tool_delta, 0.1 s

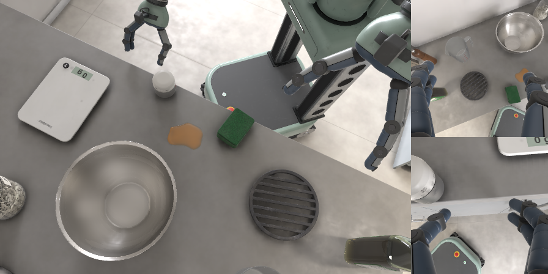R -141 793 544, -27 81 -52, -88 0 47, 86, tips 0 -52 146, 12 51 147, -12 51 147. L 192 396 171, -41 79 -47, -64 12 76, 126, tips 0 75 145, 12 -74 147, -12 -74 147. Camera 828, 4 94 34, 100 -4 0

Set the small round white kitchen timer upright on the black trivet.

R495500506500500500501t500500500i500500500m500500500 L500500500
